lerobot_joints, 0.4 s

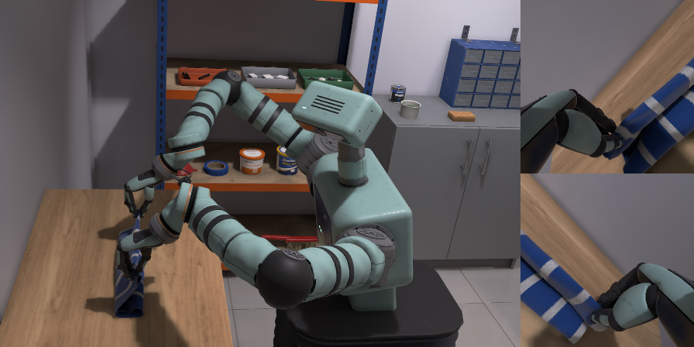R joints 126 55 -97 108 -130 79 -116, 562 -66 83, 9 1 -100, 100 2 9, 0, tips 13 29 105, 18 40 105, 4 38 105. L joints 111 73 -82 115 93 -85 100, 558 173 83, 9 0 -100, -100 -2 -9, 0, tips 13 -30 105, 18 -41 105, 3 -38 105. Torso joints 181. Base. Camera 490 1237 850, -15 -88 -45, -99 12 8
{"right_j1.pos": 126.2, "right_j2.pos": 55.0, "right_j3.pos": -96.9, "right_j4.pos": 108.0, "right_j5.pos": -130.1, "right_j6.pos": 78.7, "right_j7.pos": -116.4, "right_grip.pos": 0, "right_thumb_x.pos": 12.8, "right_thumb_y.pos": 28.7, "right_thumb_z.pos": 105.3, "right_index_x.pos": 17.8, "right_index_y.pos": 39.8, "right_index_z.pos": 104.7, "right_middle_x.pos": 3.8, "right_middle_y.pos": 38.2, "right_middle_z.pos": 105.5, "left_j1.pos": 111.0, "left_j2.pos": 72.6, "left_j3.pos": -82.0, "left_j4.pos": 115.4, "left_j5.pos": 93.2, "left_j6.pos": -85.4, "left_j7.pos": 99.7, "left_grip.pos": 0, "left_thumb_x.pos": 12.5, "left_thumb_y.pos": -30.1, "left_thumb_z.pos": 105.0, "left_index_x.pos": 17.7, "left_index_y.pos": -40.8, "left_index_z.pos": 105.1, "left_middle_x.pos": 3.2, "left_middle_y.pos": -38.0, "left_middle_z.pos": 105.2, "t1.pos": 180.6, "forward.pos": 0.0, "left.pos": 0.0, "turn_left.pos": 0.0}

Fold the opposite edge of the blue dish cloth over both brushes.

{"right_j1.pos": 122.7, "right_j2.pos": 54.7, "right_j3.pos": -99.2, "right_j4.pos": 116.5, "right_j5.pos": -138.3, "right_j6.pos": 79.7, "right_j7.pos": -106.6, "right_grip.pos": 0, "right_thumb_x.pos": 16.7, "right_thumb_y.pos": 61.9, "right_thumb_z.pos": 88.5, "right_index_x.pos": 14.9, "right_index_y.pos": 20.2, "right_index_z.pos": 93.5, "right_middle_x.pos": 4.1, "right_middle_y.pos": 28.2, "right_middle_z.pos": 98.8, "left_j1.pos": 106.1, "left_j2.pos": 73.5, "left_j3.pos": -84.1, "left_j4.pos": 123.5, "left_j5.pos": 85.4, "left_j6.pos": -84.8, "left_j7.pos": 107.9, "left_grip.pos": 1, "left_thumb_x.pos": 16.4, "left_thumb_y.pos": -62.2, "left_thumb_z.pos": 88.2, "left_index_x.pos": 15.7, "left_index_y.pos": -21.8, "left_index_z.pos": 95.1, "left_middle_x.pos": 5.2, "left_middle_y.pos": -28.0, "left_middle_z.pos": 98.8, "t1.pos": 180.5, "forward.pos": 0.0, "left.pos": 0.1, "turn_left.pos": 0.0}
